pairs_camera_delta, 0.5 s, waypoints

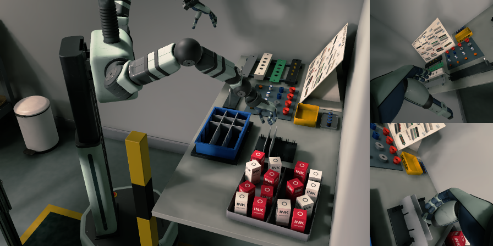R 323 -10 1620, 10 80 59, 99 -14 2, 10, tips 13 28 104, 18 51 106, 4 50 106, -11 51 102. L 89 -446 1871, 3 81 58, -99 12 -11, 81, tips 13 10 103, 18 -89 104, 3 -89 105, -11 -90 102. Base. Camera 1076, -3 -81 -58

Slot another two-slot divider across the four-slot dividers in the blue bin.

R: position x=+32 y=+24 z=-1 rotation rx=+0.6 ry=+12.7 rz=+9.1 thumb thumb_x=+0 thumb_y=+0 thumb_z=+0 index index_x=+0 index_y=+0 index_z=+0 middle middle_x=+0 middle_y=+0 middle_z=-1 ring ring_x=+0 ring_y=+0 ring_z=+0 | L: position x=+0 y=+0 z=+0 | base forward=+0 left=+0 turn_left=+0.0
